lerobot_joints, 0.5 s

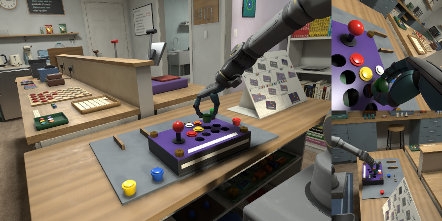R joints 41 -2 34 123 44 37 -73, 453 44 111, 0 0 -100, 81 58 0, 28, tips 13 19 104, 20 60 105, 6 60 105. Torso joints 447. Base. Camera -61 498 358, 82 -47 -31, -51 -86 -6
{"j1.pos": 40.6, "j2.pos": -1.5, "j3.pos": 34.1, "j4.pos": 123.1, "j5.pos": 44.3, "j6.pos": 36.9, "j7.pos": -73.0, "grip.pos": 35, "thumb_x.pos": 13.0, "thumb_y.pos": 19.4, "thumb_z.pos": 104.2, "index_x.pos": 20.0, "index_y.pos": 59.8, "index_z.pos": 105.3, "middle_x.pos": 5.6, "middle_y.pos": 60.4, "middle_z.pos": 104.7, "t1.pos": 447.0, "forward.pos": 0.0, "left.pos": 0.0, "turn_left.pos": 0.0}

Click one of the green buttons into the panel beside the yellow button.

{"j1.pos": 40.2, "j2.pos": -0.4, "j3.pos": 34.3, "j4.pos": 124.8, "j5.pos": 45.8, "j6.pos": 34.6, "j7.pos": -75.0, "grip.pos": 16, "thumb_x.pos": 13.9, "thumb_y.pos": 30.9, "thumb_z.pos": 101.6, "index_x.pos": 19.2, "index_y.pos": 54.5, "index_z.pos": 104.2, "middle_x.pos": 5.5, "middle_y.pos": 55.3, "middle_z.pos": 103.6, "t1.pos": 447.0, "forward.pos": -0.1, "left.pos": 0.0, "turn_left.pos": 0.0}
